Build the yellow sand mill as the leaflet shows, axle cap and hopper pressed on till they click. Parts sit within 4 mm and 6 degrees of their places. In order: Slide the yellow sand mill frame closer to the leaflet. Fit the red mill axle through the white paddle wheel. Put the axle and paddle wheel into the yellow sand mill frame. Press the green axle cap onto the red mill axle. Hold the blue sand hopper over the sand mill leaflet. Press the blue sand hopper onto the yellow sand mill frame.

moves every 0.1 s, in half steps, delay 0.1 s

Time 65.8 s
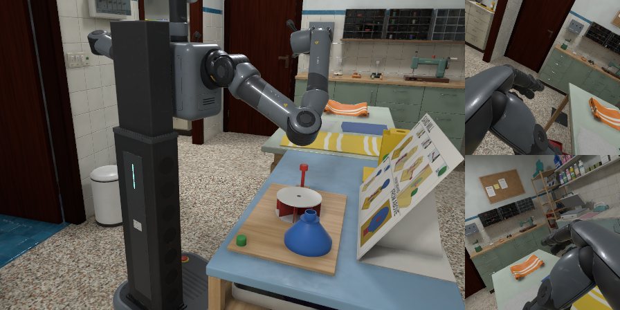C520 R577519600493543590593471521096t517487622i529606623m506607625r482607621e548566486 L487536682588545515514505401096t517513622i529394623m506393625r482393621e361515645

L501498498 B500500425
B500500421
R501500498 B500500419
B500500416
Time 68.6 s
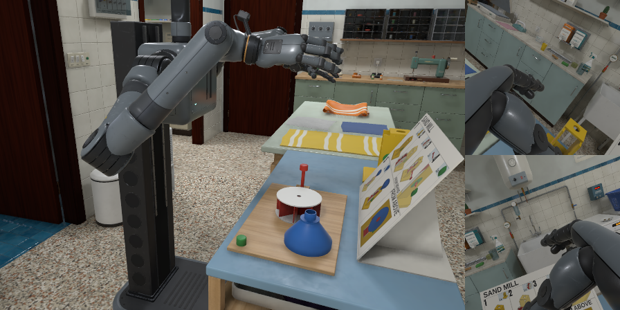C520 R547518452579543544558471424096t517487622i529606623m506607625r482607621e432566429 L582536568551545426416505445096t517513622i529394623m506393625r482393621e495515667

hold
hold
Lm500504500
Lm500524498r501516502
Lm500550481r504543493
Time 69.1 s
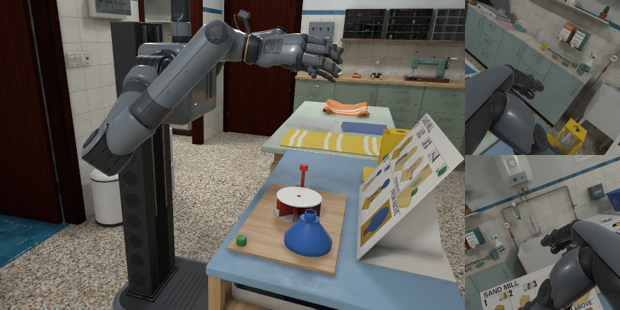C520 R547518452579543544559471424096t517487622i529606623m506607625r482607621e432566429 L582536568551545426417505445096t517513622i529394623m506402625r482397622e495515667

Li500501500m500554458r505561466
Lm500532458r503545449
Lm500511475r501520460
hold
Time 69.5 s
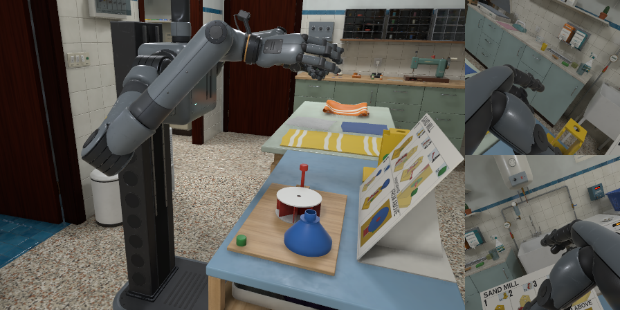C520 R547518452579543544559471424096t517487622i529606623m506607625r482607621e432566429 L582536568551545427417505445071t517513622i529395624m506455579r487460572e495515667

Lm500502495r500501493
Lm500501496r500500495
hold
Rr501485501
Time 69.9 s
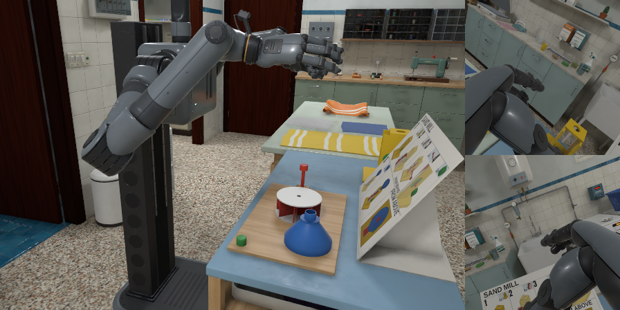C520 R547518452579543544559471424096t517487622i529606623m506607625r482606621e432566429 L582536568551545426417505445071t517513622i529395624m506456575r487460567e495515667

Rr504457493
Rr505439466
Rr503454449
hold
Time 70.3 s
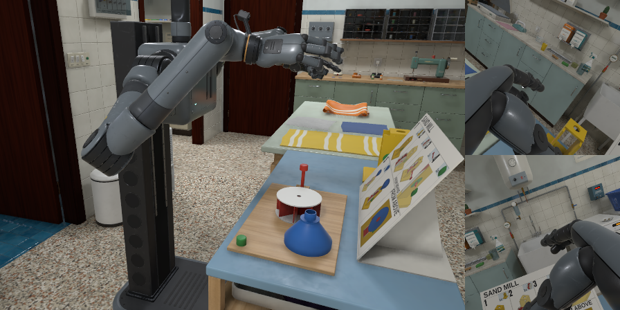C520 R547518452579543544559471424096t517487622i529606623m506607625r487543588e432566429 L582536568551545426417505445071t517513622i529395624m506456575r487460567e495515667

hold
Rr500499494
Rt500501501i500499501m500498500r500500496 Lt500498501i500501501
R510516498500498504500t500507502i499493501m500493500
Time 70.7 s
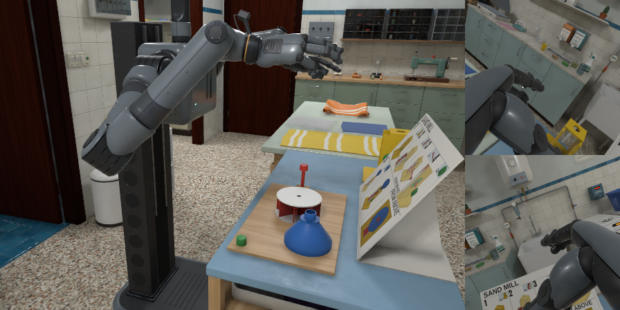C520 R547519452579543545559471425096t517488622i529604624m506606625r487540568e432566429 L582536568551545426417505445069t517512622i529395624m506456575r487460567e495515667

R522536494500498511500t500511502i499488501m500488500 L501502498
R526560496499496517500i499486500m500488500 L503502497
R523576503499494522500t500511500i499488500m500488500 L505502498
R511586509500494524500t500510500i500495500m500489500 L503502497
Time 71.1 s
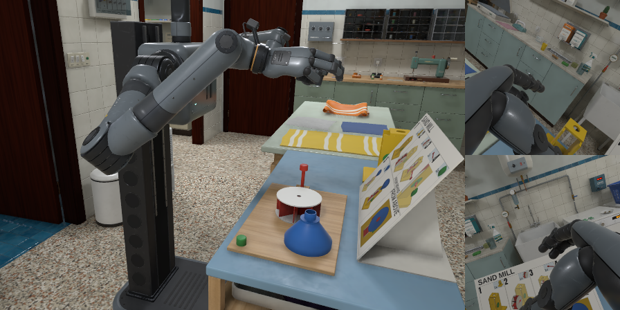C520 R552533452570553547565479427071t517502624i527588625m506590625r487540567e431565429 L583537568551545426417505445068t517511623i529396624m506456575r487460567e496515666

R495590515499496522500t500510499i500495500m500495500 L503502499
R486590518500496520500t500503500m500496500e470516518 L503502499
R482590516501496518500t500499500i500499500m500499500 L501502498
R481592509500496515500t500505500i500497500m500495500r500500499 L501502498
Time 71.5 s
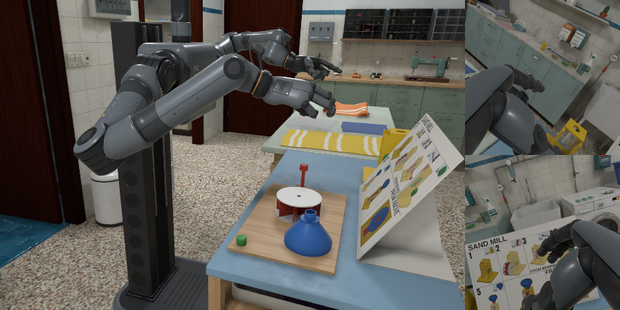C520 R548554455561563549569489429062t517507624i527585625m506585625r487540567e425567432 L584537567551545426417505445068t517511623i529396624m506456575r487460567e497513666

R479594504499496513500t500501500i500499500m500499500 L501502498
R478592499499496513500t500504500i500497500m500498500 L501500498
R478592495501496513500t500499500i500501500m500501500 L501500498
R483580493500498511500i500501500e473510521
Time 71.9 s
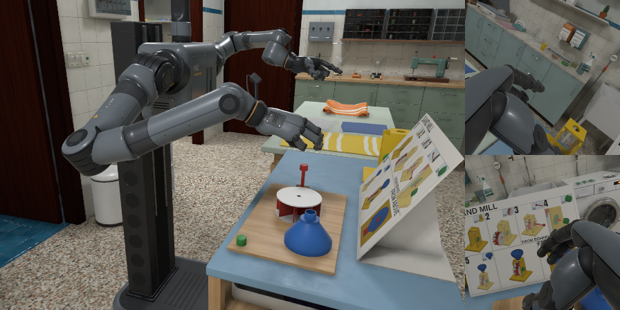C520 R543574455553568551572495431057t517510624i527583625m506583625r487540566e416569437 L584537567551545426417505445068t517511623i529396624m506456575r487460567e497513666

R489564491501498507500t500499500 L503502499
R492538494500498504500
R497514497
R500502500
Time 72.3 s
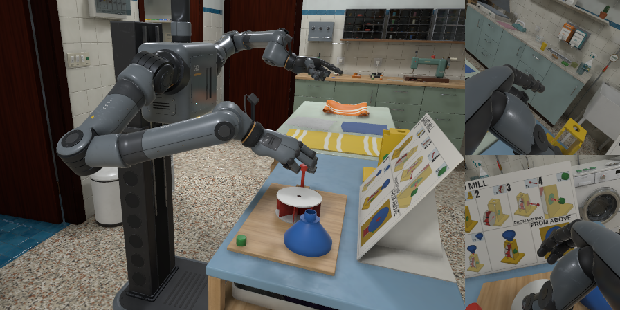C520 R542581454551569551573497432058t517509624i527584625m506584625r487540566e413570439 L584538567551545426417505445068t517511623i529396624m506456575r487460567e498513666

hold
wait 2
L501500503497498503500
L508500508489496506500
L514500513480492511500
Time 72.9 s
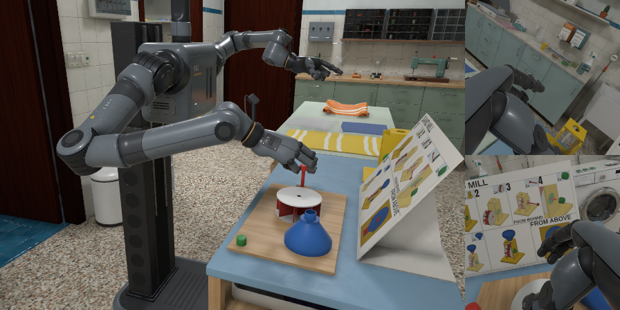C520 R542581454551570551573497432058t517509624i527584625m506584625r487540566e413570439 L584538567551544426417503444068t517511623i529396624m506456575r487460567e497513666

L519500517471488516500e500518504
L526500520461484520500e502526505
L532502522452482525500e501528507
L535506526444480528500e503530503
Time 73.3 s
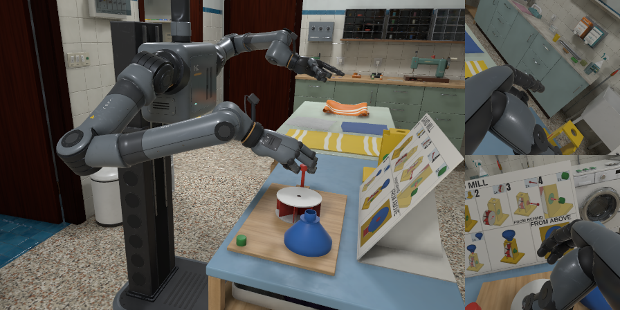C520 R542581454551570551573497432058t517509624i527584625m506584625r487540566e413570439 L589537571554531422424478439068t517511623i529396624m506456575r487460567e498518667

L538508528437478534500e505534504
L542512525431474538500e512540503
L544516519424474539500e519542497
L546522515418472543500e521550496
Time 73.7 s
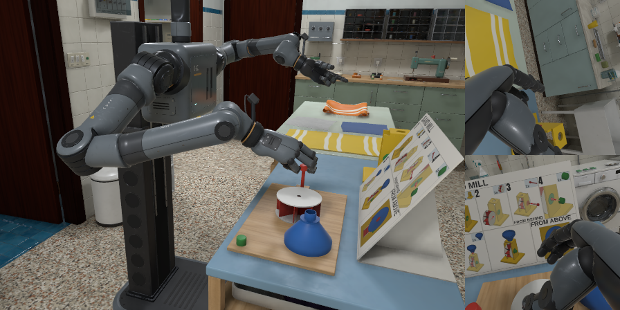C520 R542580454551570551573497432058t517509624i527584625m506584625r487540566e413570439 L598539576563506423446432450068t517511623i529396624m506456575r487460567e500526667

L547526507416472548500e527546494
L547532497414474552500e534544487
L548538486415474555500e541546481
L545540472416474557500e545546476
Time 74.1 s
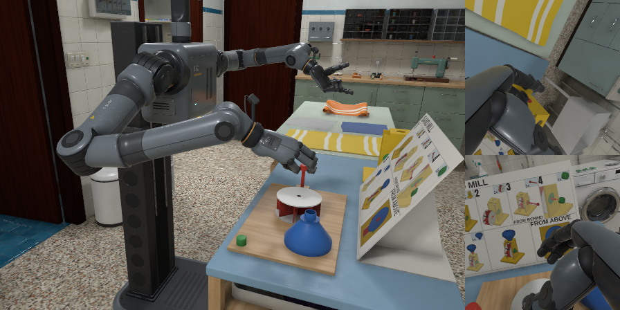C520 R542581454551570551573497432058t517509624i527584625m506584625r487540566e413570439 L609544577579487440484401499068t517511623i529396624m506456575r487460567e507536664

L540542458419476561500e550536471
L536544448425478563500e555530465
L532544437429478563500e556526461
L527542429436480562500e555520459
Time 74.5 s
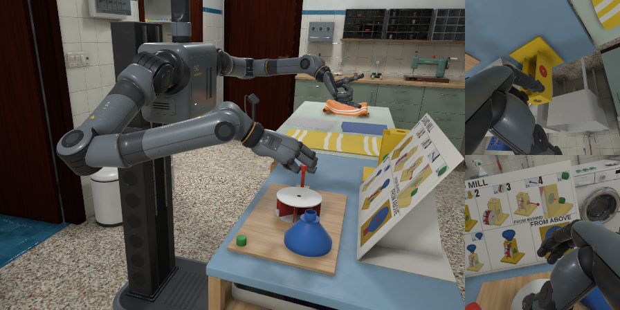C520 R542581454551570551573497432058t517509624i527584625m506584625r487540566e413570439 L619555566593501464525425561068t517511623i529396624m506456575r487460567e519543657

L522538424443482560500e554512456
L517534425450484559500e552504455
L513530425456484555500e550498454
L511524430462486551500e545494456
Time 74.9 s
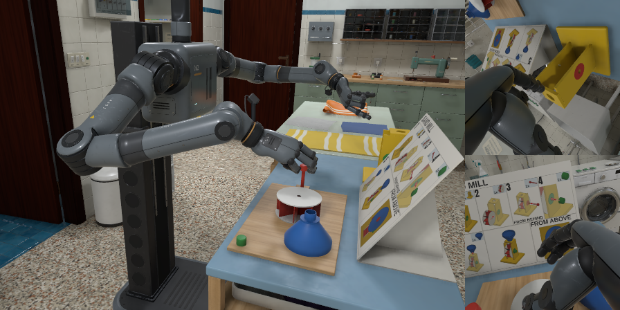C520 R542581454551570551573497432058t517509624i527584625m506584625r487540566e413570439 L623563550591530471538469587068t517511623i529396624m506456575r487460567e531544647

L509518434469486546500e541492457
L508514442475486542500e535488461
L506512452480488535500e530484465
L504508460484490528500e523486473
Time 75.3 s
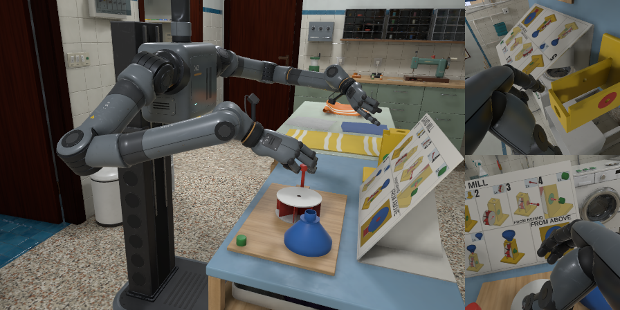C520 R542581454551570551573497432058t517509624i527584625m506584625r487540566e413570439 L625567538582550471535497594068t517511623i529396624m506456575r487460567e540541639

L503504469489492521500e516492479
L501502477491494516500e515492480
L502502486496496509500e507496490
L501502494498498504500e505496493
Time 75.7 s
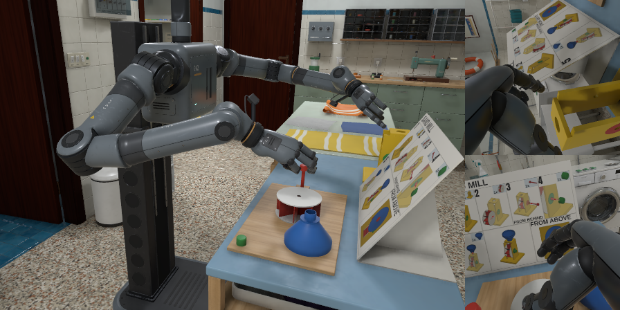C520 R542581454551570551573497432058t517509624i527584625m506584625r487540566e413570439 L625569531575560472529509595068t517511623i529396624m506456575r487460567e543540635

hold
hold
hold
hold
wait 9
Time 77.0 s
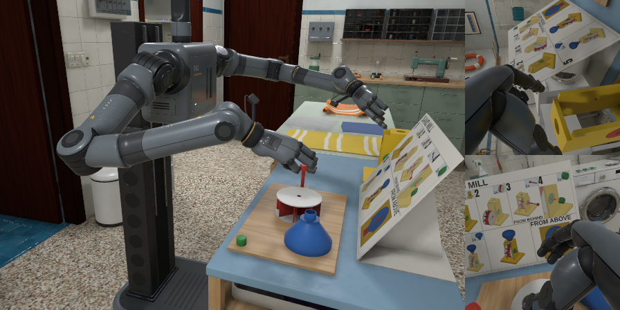C520 R542581454551570551573497432058t517509624i527584625m506584625r487540566e413570439 L625569531575560472528510595068t517511623i529396624m506456575r487460567e543539635

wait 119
L506504492497504501500t500497501i500504501
L513512484497506501500
L519520482499506502500
L522524484
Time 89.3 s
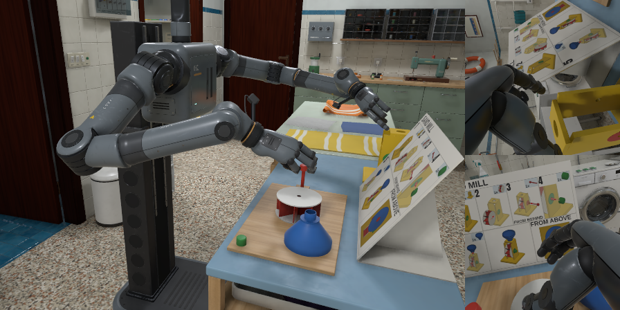C520 R542581454551570551573497432058t517509624i527584625m506584625r487540566e413570439 L628571528573561468532511594064t517508623i528400625m506456575r487460567e544543631

L525528487500502500500
L524526491
L520524494
L516520494
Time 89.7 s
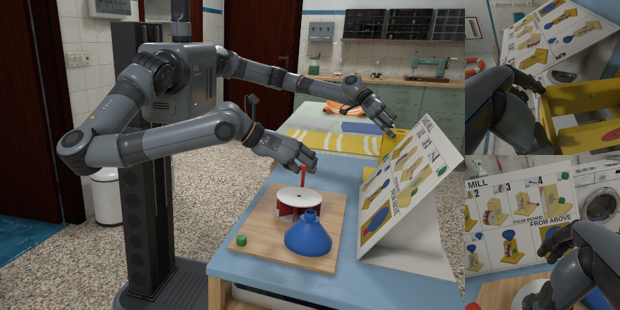C520 R542581454551570551573497432058t517509624i527584625m506584625r487540566e413570439 L633577526573561467533511594063t517508623i528400625m506456575r487460567e546548625

L509510495
L503502499
hold
Lt500499500i500502500
Lt499493500i499508500
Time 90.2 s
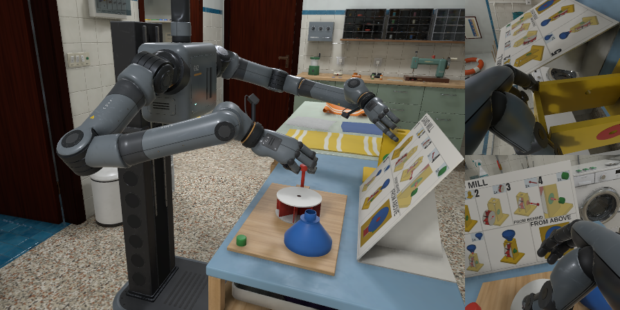C520 R542581454551570551573497432058t517509624i527584625m506584625r487540566e413570439 L634578526573560467533511594063t517508623i528400625m506456575r487460567e546549623

Lt500488500i499511500
Lt500489500i499510500
Lt500496500i500499500
Lt500499501i500502501m500500499
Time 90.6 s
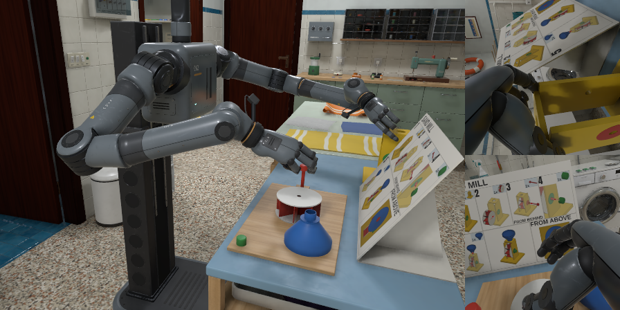C520 R542581454551570551573497432058t517509624i527584625m506584625r487540566e413570439 L634578525573560467533511594048t517497624i528409625m506456575r487460567e546549623

Lt500492501i499510500m500500497r500500497
Lt501484501i499518500
Lm500500497r500500497
Lt501483499i499517499m500500497r500500497
Lm500500497r500500497
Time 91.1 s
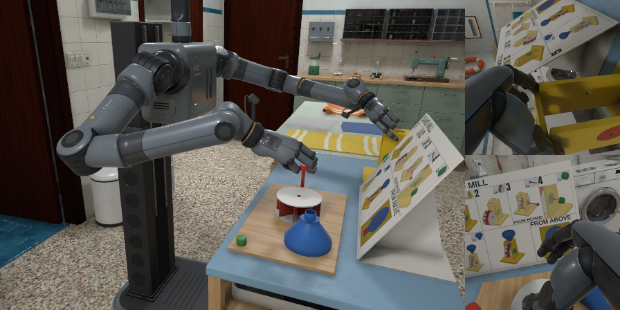C520 R542581454551570551573497432058t517509624i527584625m506584625r487540566e413570439 L634578526573560468532511594046t517496624i527411626m506456571r487460563e546549623

Lm500500497r500500497
Lt501484500m500500497r500500497
hold
Lm500500497r500499498
hold
L500496500
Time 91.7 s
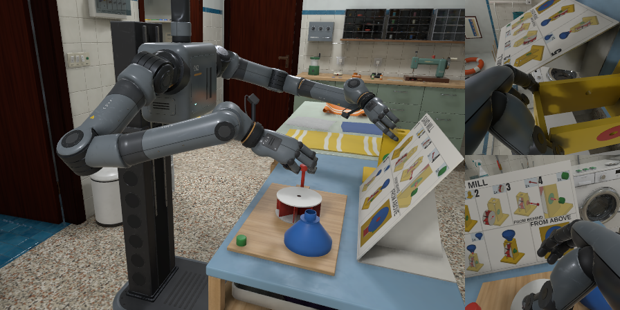C520 R542581454551570551573497432058t517509624i527584625m506584625r487540566e413570439 L634578525573560467533512594046t517496624i527412625m506456565r487459558e546549623

Lt501483500m500499498r500499499
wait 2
L497492501r500499499
L495488502
L487486505498502499500
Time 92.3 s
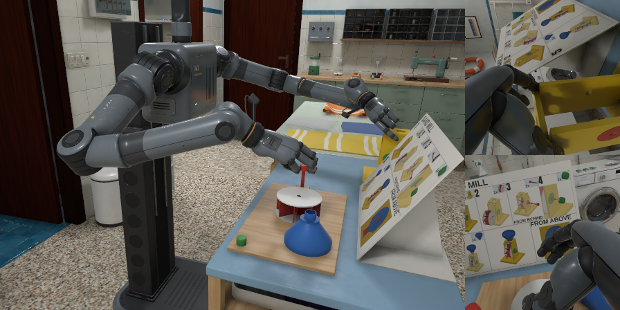C520 R542581454551570551573497432058t517509624i527584625m506584625r487540566e413570439 L634577526573560467533511594046t517496624i527412625m506455563r486458556e546549624

L479488508498504499500
L472490510500504500500
L469492511500504500500
L469498511500504500500
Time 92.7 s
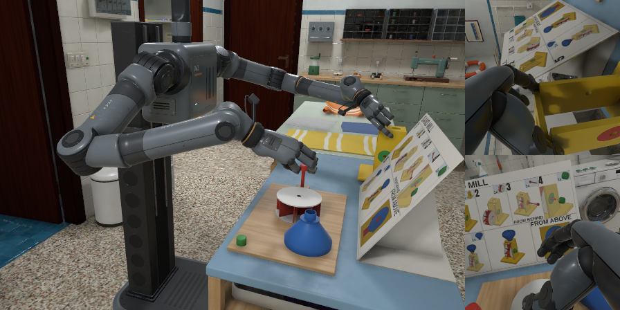C520 R542581454551570551573497432058t517509624i527584625m506584625r487540566e413570439 L629576527572560465535512593046t517496624i527412625m506455563r486457556e544548629

L472500510500504500500
L482502507
L489506504500502500500
L496506500
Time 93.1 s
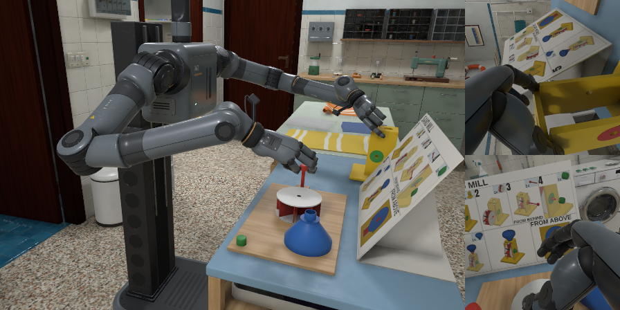C520 R542581454551570551573497432058t517509624i527584625m506584625r487540566e413570439 L625577529571560464537512592046t517496624i527412625m506455563r486457556e542548632

L498508499t501487500i499512500
Lt500496500i500504500
Lt500501500i500499500
Lt500501500i500499500
Lt500502500i500499500
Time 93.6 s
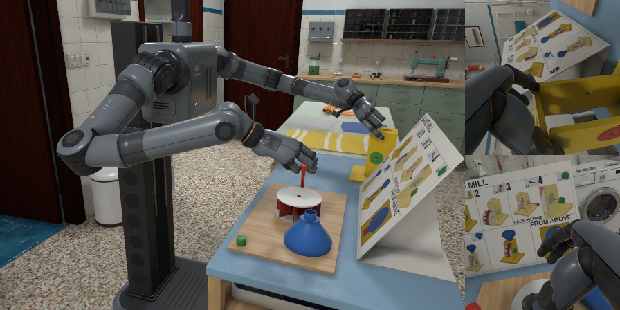C520 R542581454551570551573497432058t517509624i527584625m506584625r487540566e413570439 L625578529571560463537512592050t516499624i528410625m506455563r486457556e542549632

Lt500502500i500498500
Lt500506500i500494500m500500502r500501502
Lt501507500i501492500m500500506r500501505
Lt500505500m500502507r500502507
Lt500502500m500501507r500502506
Lm500500505r500501505
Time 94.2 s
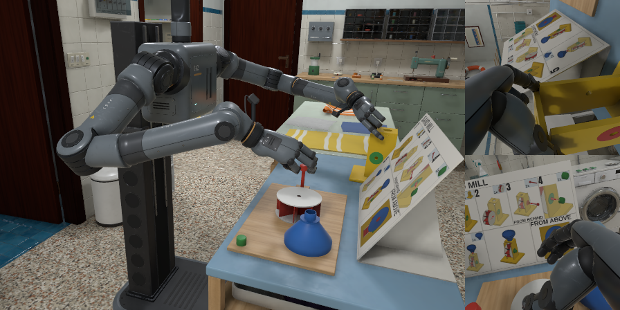C520 R542581454551570551573497432058t517509624i527584625m506584625r487540566e413570439 L624578529571560463537512592061t517506624i528401625m506457571r487460563e542549632

Lm500499504
hold
Lr500500501
hold
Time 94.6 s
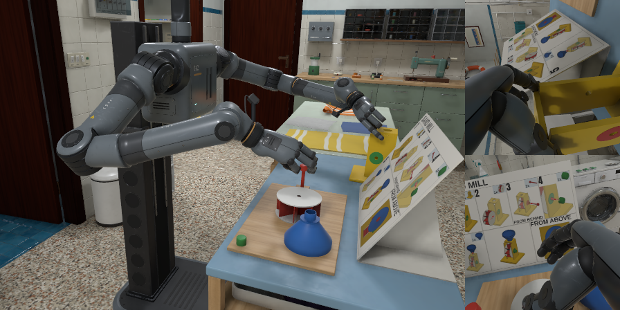C520 R542581454551570551573497432058t517509624i527584625m506584625r487540566e413570439 L624578529571560464537512592061t517506624i528401625m506456575r487460566e542549632

hold
hold
hold
L498502499
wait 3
L489484506
L476470511
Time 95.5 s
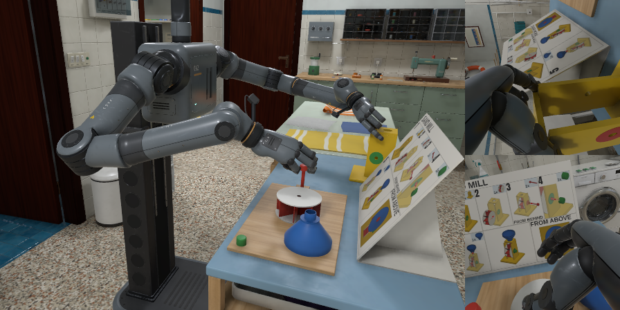C520 R542581454551570551573497432058t517509624i527584625m506584625r487540566e413570439 L623577529571560464537512592061t517506624i528401625m506456575r487460566e542548633

L465458515
L458454512500502500500t500498500i500502500
L448466495501506503500t500492500i499508500
L439484476501510503500t500489500i499511500
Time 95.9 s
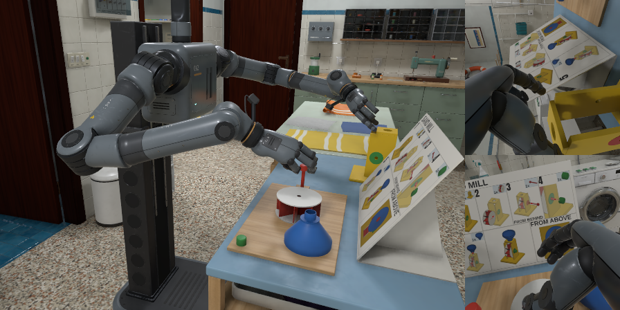C520 R542581454551569551573497432058t517509624i527584625m506584625r487540566e413570439 L614569531570561463539511591056t517503624i528405625m506456575r487460566e539541639

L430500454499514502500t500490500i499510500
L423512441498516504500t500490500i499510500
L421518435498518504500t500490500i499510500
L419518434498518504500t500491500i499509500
